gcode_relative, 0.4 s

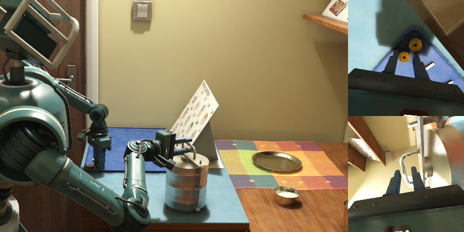R 547 130 213, 91 40 -8, -8 -2 -100, 26. L 295 450 22, 1 0 -100, -33 94 0, 35. Base. Camera 91 -1306 797, 26 92 -31, 97 -26 5

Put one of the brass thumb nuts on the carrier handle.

T1 G91 G1 X3.0 Y1.6 Z-1.0
T2 G91 G1 X-0.4 Y-0.3 Z-3.1
